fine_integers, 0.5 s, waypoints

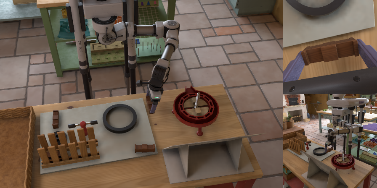R 589 187 112, 1 -18 -98, -100 -3 0, 99. Base. Camera 1698 -50 1439, -66 11 -74, 16 99 0
58860,18666,11244,21615,-20923,1977,9923,0,0,0

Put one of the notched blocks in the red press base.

61193,32865,22451,21500,-21149,1853,8938,-7,-6,0
